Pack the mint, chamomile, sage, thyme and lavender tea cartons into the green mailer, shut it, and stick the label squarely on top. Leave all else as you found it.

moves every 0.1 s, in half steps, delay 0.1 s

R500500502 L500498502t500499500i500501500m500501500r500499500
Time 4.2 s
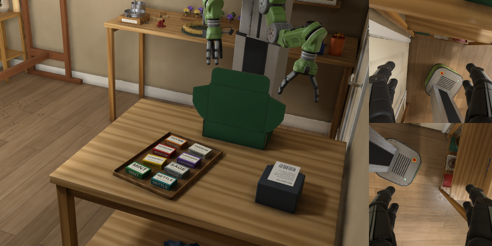C527 R543663735510598485479487403126t518426647i518574647m482574647r482426647e541633815 L626672666489599491403492525126t518574647i518426647m482426647r482574647e616631744

R485506496499498506500t500506500i500494500m500494500r500506500 L496490484498502500500t500494500i500506500m500506500r500494500
R462514486496492515500t500512500i500489500m500489500r500511500 L493476454496504498500t500488500i500512500m500512500r500488500
R431522475495486525500i500489500m500489500r500511500 L481466440494506499500t500489500i500512500m500512500r500488500
R402528464494482533500t500509499i500489499m500489499r500511499 L467464441490508499500t500491500i500511500m500511500r500489500
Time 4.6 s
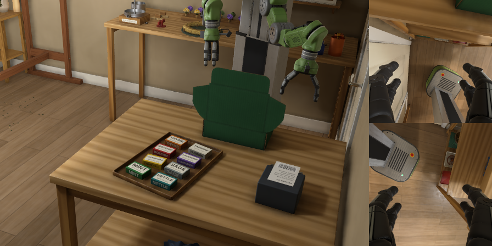C527 R535666732501598483486483402111t518437647i518564647m482564647r482436647e541634813 L624668658490599489404493527111t518563647i518437647m482437647r482563647e617629737

R385530462494478541500t500506500i500489500m500489500r500511500 L454466451488508499500t500494500i500511500m500511500r500489500
R379526463495476545500t500505500i500489500m500489500r500511500 L449466459488508499500t500495500i500511500m500511500r500489500
R378520467497478547500t500506500i500495500m500495500r500505500e494512483 L450466465488510499500t500495500i500511500m500511500r500489500
R376514469497478547500t500507500i500496500m500496500r500504500e495508487 L449468471488510501500t500493500i500511500m500511500r500489500
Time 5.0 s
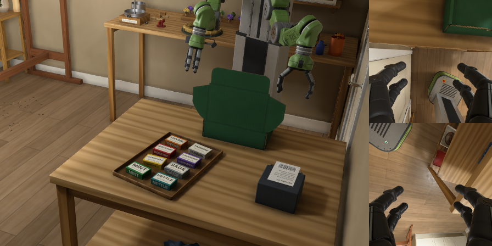C527 R512671724478595479506480402094t518443647i518553647m482553647r482447647e540637810 L615662649490598483406496533093t518557647i518448647m482448647r482552647e616628732

R374508471499478548500t500503500i500499500m500499500r500501500e492514485 L447470476486508502500t500492500i500511500m500511500r500489500e495498492
R374502471501478550500t500505501i500485500m500485500r500515500e495510492 L445470478486508502500t500492500i500511500m500511500r500489500e491504487
R374492473502476552500t500499500i500498500m500498500r500502500e495498494 L446470482488510503500t500491500i500512500m500512500r500488500e491506487
R374486473504476552500t500501500i500497500m500497500r500503500 L444470486488510503500t500491500i500512500m500512500r500488500
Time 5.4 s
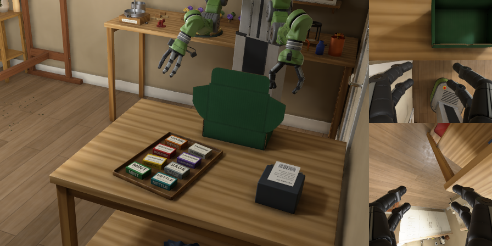C527 R484673718451583474528487405081t518449647i518546647m482546647r482454647e538639806 L603656643488596475408499540071t518548647i518460647m482460647r482540647e614627729

R376480473506476554500t500501500i500506500m500506500r500494500 L445472492488508503500t500491500i500512500m500512500r500488500
R378472471506474558500t500502500 L445474494490508503500t500490500i500507500m500507500r500493500
R382462469507472564500 L443472496490510503500t500488500i500506500m500506500r500494500
R387452464507468568500 L444472500488510503500t500488500i500504500m500504500r500496500
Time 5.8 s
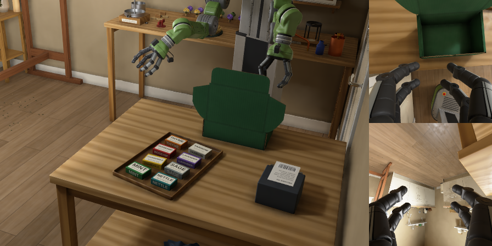C527 R456667711428560466547507412083t518450647i518549647m482549647r482451647e535640801 L591650640484593468411500546048t518536647i518472647m482472647r482528647e612627728

R407444458509464567500 L446472504489508505500t500497499i500507498m500507498r500493498
R429438453510460569500 L446474506490508505500t500488496i500521493m500521493r500479493
R453436453512460569500 L447474508490510505500t500498500i500502500m500502500r500498500
R475438454516462571500 L447474510490510505500t500489498i500510497m500510497r500490497
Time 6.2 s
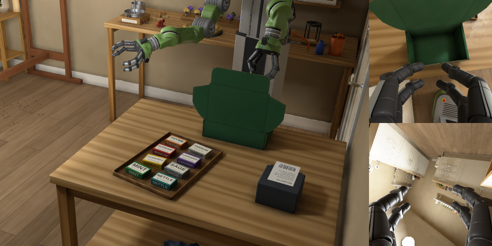C527 R437655701418524448557541429083t518450647i518549647m482550647r482450647e531644798 L578644640479590462414502552023t518524645i518485644m482485644r482515644e610627728

R495448454523464568500 L449474514490510505500t500501502i500489503m500489503r500511503
R515464456529464565500 L449474516491508507500i500492502m500492502r500508502
R526476461535462561500 L450476518491508507500
R531488467542462558500e494466499 L450474520491510507500e490508503
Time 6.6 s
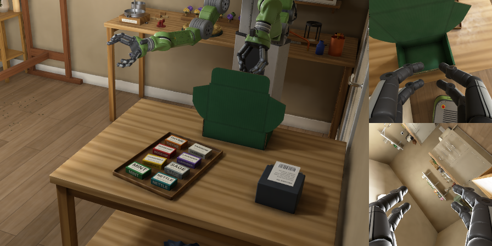C527 R437644690430499429544578456083t518450647i518550647m482550647r482450647e528645796 L567639643473586458418502557028t518523647i518479646m482479646r482521646e608627729

R528492479544466558500e488480501 L452474523491510507500e492508505
R530502481561462566500 L452474525491510507500e492506505
R520508496569462565500 L454476525493508507500
R504504518560468554500 L455476527493508507500
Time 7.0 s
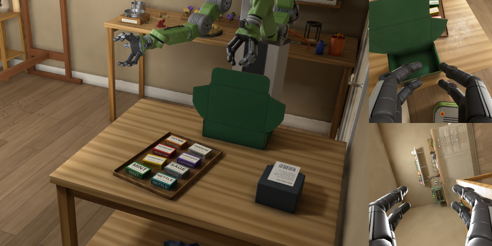C527 R442643685450501414512599495083t518450647i518550647m482550647r482450647e526639796 L556633647466582454422503563031t518523647i518476647m482476647r482524647e606628731

R491492543554468549500 L457476529493510507500
R479488569553468545500 L459474531493510509500
R468482594553470545500 L459474533493510509500
R460474613554472549500 L459474533493508509500
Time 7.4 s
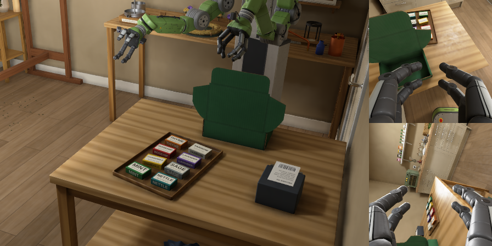C527 R439642699468527409469588537083t518450647i518550647m482550647r482450647e522632800 L545627654457577452427502568031t518523647i518476647m482476647r482524647e605629733

R461468621550474551500 L461476534493508509500
R465462622544476552500 L464476536493510509500
R471456624540476550500e490470523 L468476536493510509500e499504506
R479450623536474550500e488482523 L468474536495510509500e497504508
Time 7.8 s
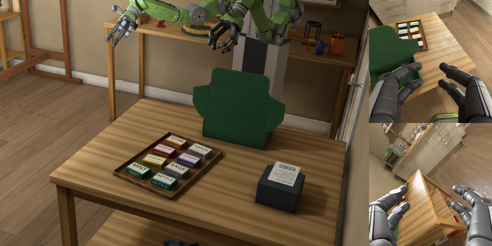C527 R432636722470544415438558552083t518450647i518550647m482550647r482450647e520629804 L537623661451572451431502572031t518523647i518476647m482476647r482524647e604629735

R487444620534472553500 L468474538495510509500e497504506
R495440619532470553500 L470474539495510509500
R503442602525474548500 L476478537495508509500
R508454578518478538500 L485484530497506506500
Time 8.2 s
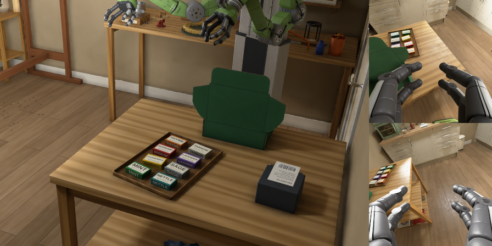C527 R429625748467552421413516547083t518450647i518550647m482550647r482450647e518626809 L530617669443566452436501577031t518523647i518476647m482476647r482524647e604630737

R509470545513484525500 L494490519498504504500
R506484515
hold
hold
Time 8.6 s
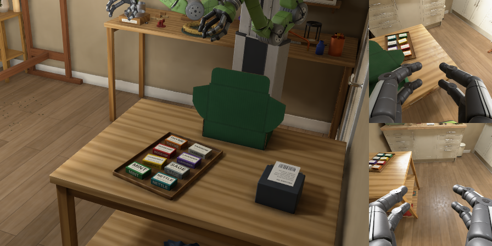C527 R430621757467553422408500539083t518450647i518550647m482550647r482450647e518624812 L528616672440564452438500578031t518523647i518476647m482476647r482524647e604631738

hold
hold
hold
hold
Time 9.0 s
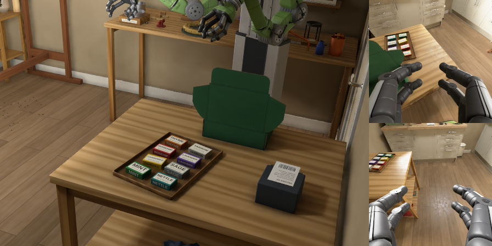C527 R430621757467553422408500539083t518450647i518550647m482550647r482450647e518624812 L528616672440565452438500578031t518523647i518476647m482476647r482524647e604631738

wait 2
R504498500
hold
L504498502
hold
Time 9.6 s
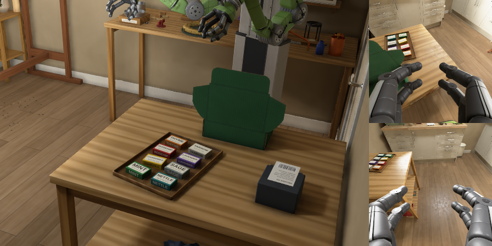C527 R430621756467553422408500539083t518450647i518550647m482550647r482450647e519624812 L528616672440565452438500578031t518523647i518476647m482476647r482524647e604631738

R502498502
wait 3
B500500501
B502499506
B505497516
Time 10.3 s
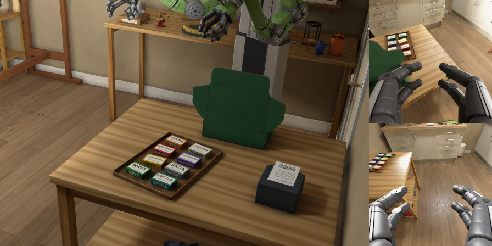C527 R430621756467553422408500539083t518450647i518550647m482550647r482450647e518624812 L528616672440565452438500578031t518523647i518476647m482476647r482524647e604630738

B509495527
B513493537
B516491546
B518490555
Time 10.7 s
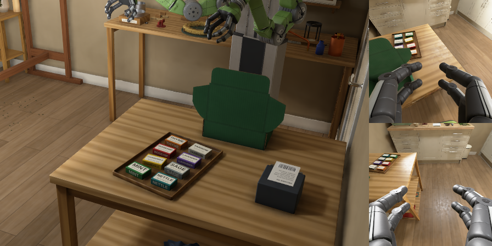C527 R430620743473553420405500532083t518450647i518550647m482550647r482450647e514624805 L534615666444564448432500573031t518523647i518476647m482476647r482524647e605630738

B521489562
B523489568
B525488573
B526487577
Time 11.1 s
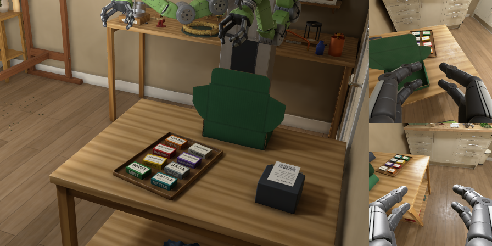C527 R433621711488553416401500514083t518450647i518550647m482550647r482450647e504624787 L549615654454564439420500560031t518523647i518476647m482476647r482524647e606630738

B527486579
B527487579
B527487579
B526487576
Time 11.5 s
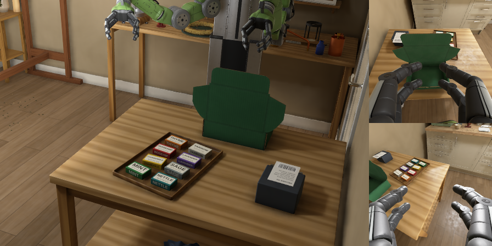C527 R446621670508553416400500490083t518450647i518550647m482550647r482450647e497624761 L572616642470565430408500539031t518523647i518476647m482476647r482524647e608630737

B524488572
B523489567
B520490560
B517491552
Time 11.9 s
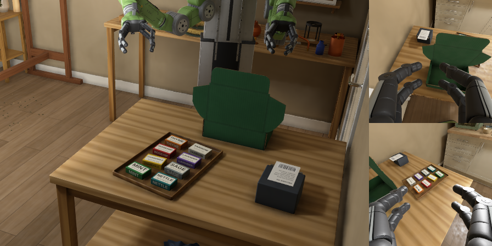C527 R466621636526553420405500469083t518450647i518550647m482550647r482450647e496624736 L596616637486565425402500518031t518523647i518476647m482476647r482524647e609631738

B514492543
B512493534
B508495524
B504498513
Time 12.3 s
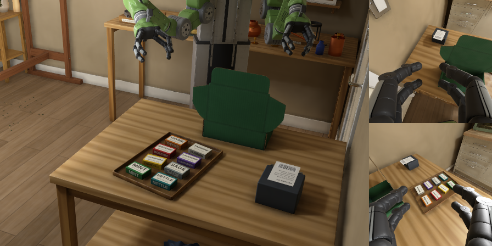C527 R482621618537553424410500456083t518450647i518550647m482550647r482450647e498624721 L610616636497565424400500504031t518523647i518476647m482476647r482524647e610631738

hold
hold
hold
hold
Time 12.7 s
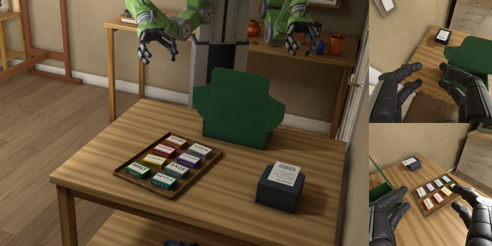C527 R485620615539553425411500454083t518450647i518550647m482550647r482450647e499624719 L613615637498564424400500502031t518523647i518476647m482476647r482524647e610631738

hold
hold
R500504503 L500504503
R501514504e500516500 L501514504e500516500
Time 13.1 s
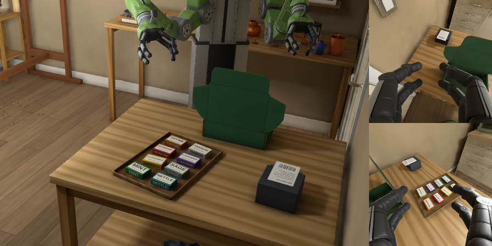C527 R485621615539553425411500454083t518450647i518550647m482550647r482450647e499624718 L613616636498565424400500502031t518523647i518476647m482476647r482524647e611630738

R501526504e499532499 L501528504e500530497
R500538503e499540499 L500538503e500540500
R501546501e501542501 L501548501e500544503
R501550501e503546503 L501552501e499548504
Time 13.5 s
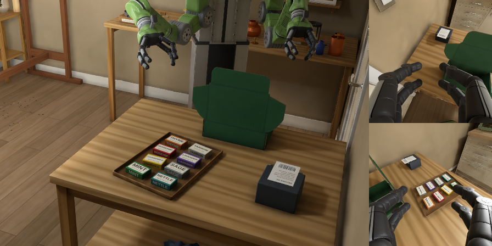C527 R485626615539553425411500454083t518450647i518550647m482550647r482450647e499630719 L613621637498564424400500502031t518523647i518476647m482476647r482524647e610636738

R500548503e501546501 L500548503e500546503
R500542503e500544500 L500540503e500542500
R500540503e500542500 L500538503e500542497
R500540503e499542499 L501540501e500542497
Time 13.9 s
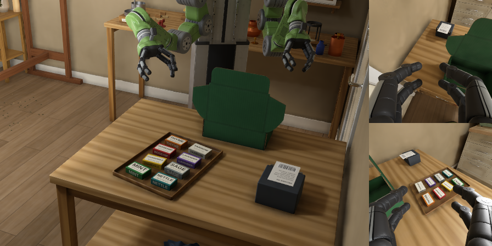C527 R485637615539553425411500454083t518450647i518550647m482550647r482450647e499640719 L613632637498565424400500502031t518523647i518476647m482476647r482524647e610646739

R500540503e499542499 L501540501e501542499
R501538501e500542500 L501540501e500542500
R501540501e500542500 L500542503e500542500
R501540501e500542500 L501540504e500542500
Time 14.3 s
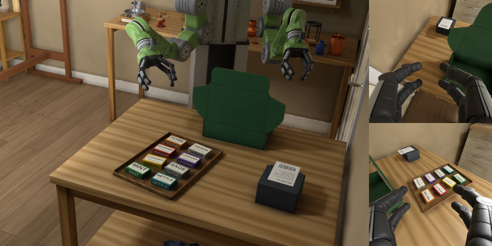C527 R485646615539553425411500454083t518450647i518550647m482550647r482450647e499649719 L613641636498564424400500502031t518523647i518476647m482476647r482524647e610656739

R500538503e500542500 L501538504e501540499
R500538503e500542500 L501538501e500540497
R500540503e500542500 L500540500e500542500
R501536501e500540500 L500536503e500540497
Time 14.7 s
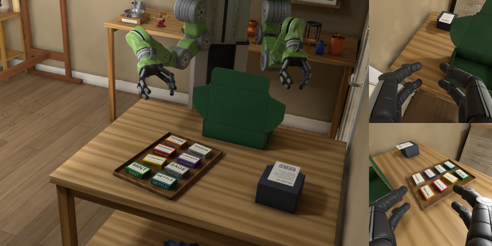C527 R485655615539553425411500454083t518450647i518550647m482550647r482450647e499658719 L613650637498565424400500502031t518523647i518476647m482476647r482524647e610665739

R501526501e499534496 L500526503e500534494
R503512503e497520497 L500514503e500520494
R500502503
R500498503
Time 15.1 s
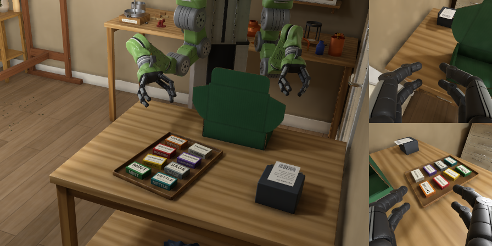C527 R485662615539553425411500454083t518450647i518550647m482550647r482450647e499665718 L613656637498564424400500502031t518523647i518476647m482476647r482524647e610672738

hold
L501500501
hold
E492499
E469496
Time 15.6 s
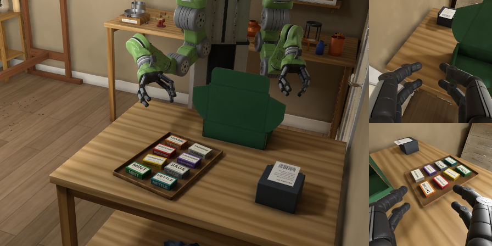C527 R485661615539553425411500454083t518450647i518550647m482550647r482450647e499665718 L613656636498565424400500502031t518523647i518476647m482476647r482524647e610671738

E436493
E404489
E383487
E378486
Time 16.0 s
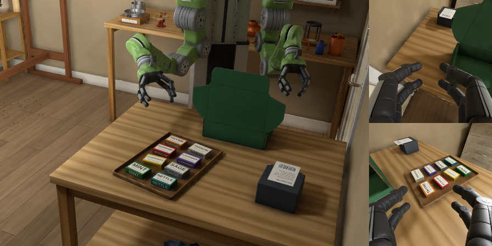C527 R485661615539553425411500454083t518450647i518550647m482550647r482450647e499665718 L613656637498564424400500502031t518523647i518476647m482476647r482524647e610672738

E392488
E422491
hold
hold
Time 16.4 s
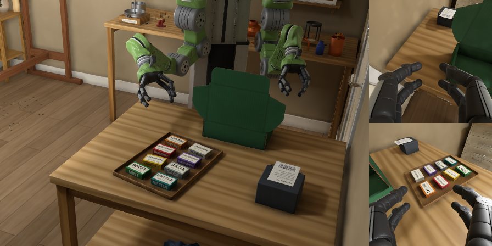C527 R485661615539553425411500454083t518450647i518550647m482550647r482450647e499665718 L613656637498565424400500502031t518523647i518476647m482476647r482524647e610672738

hold
hold
hold
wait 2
R520506462506492504500t500506500i500496500m500496500r500504500e488500462
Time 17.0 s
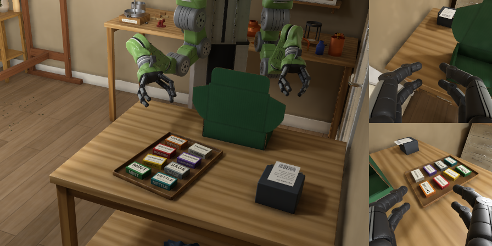C527 R485661615539553425411500454083t518450647i518550647m482550647r482450647e499665718 L613656637498565424400500502031t518523647i518476647m482476647r482524647e610672738

R541514422510484508500t500512500i500490500m500490500r500510500e479490424
R549516404512482510500t500512500i500489500m500489500r500511500e483476410
R549514404514482512500i500489500m500489500r500511500e491464410
R549514406512482512500t500504500i500495500m500495500r500505500e495460406
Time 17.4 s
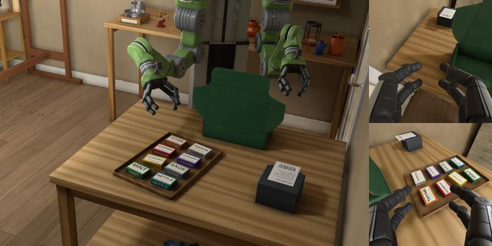C527 R492664602543560432416500446066t518460647i518542647m482542647r482458647e496663705 L613656636498565424400500502031t518523647i518476647m482476647r482524647e611672737

R549512408512484510500t500500499i500499500m500499500r500501500e499456406
R549514408512484510500t500507498i500490498m500490498r500510498
R549514408512482512500t500502500i500498500m500498500r500502500
R549514410510484512500t500506500i500492499m500492499r500508499
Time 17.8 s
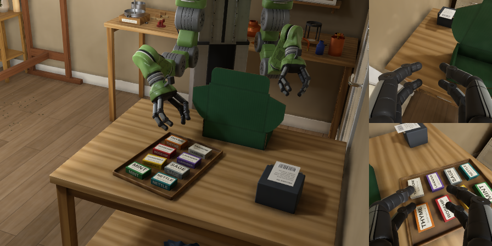C527 R503668581547569445424500435056t518464646i518536647m482536647r482464647e495652684 L613656637498564423400500502031t518523647i518476647m482476647r482524647e610672738

R545512414510486510500t500498501i500503501m500503501r500497501
R531506444506490506500i500502500m500502500r500498500
R512498482
R502498502
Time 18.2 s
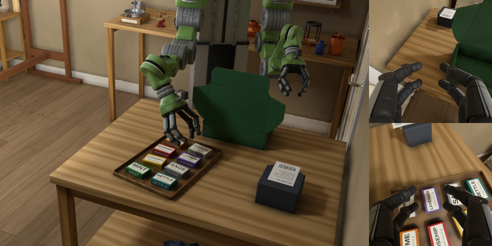C527 R511672564548576457432501427051t518466647i518533647m482533647r482467647e497638666 L613657636498565424400500502031t518523647i518476647m482476647r482524647e610672738

hold
hold
R502500500500500502500
R504512498
